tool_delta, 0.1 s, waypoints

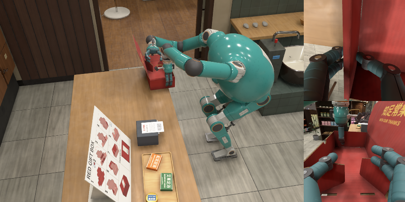R -23 1132 1748, 12 7 -99, -99 -11 -13, 63, tips 0 -41 146, 12 39 147, -12 40 147. L 57 1185 1542, 1 99 -16, -17 16 97, 3, tips 0 10 142, 12 -10 145, -12 -11 145. Base. Camera 1218, -3 65 76, 100 4 0

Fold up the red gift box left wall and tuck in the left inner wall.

R532508515504477504468t500521495i500483497m500484497 L501497505480499500497t500484492i500515493m500513495 B499500500
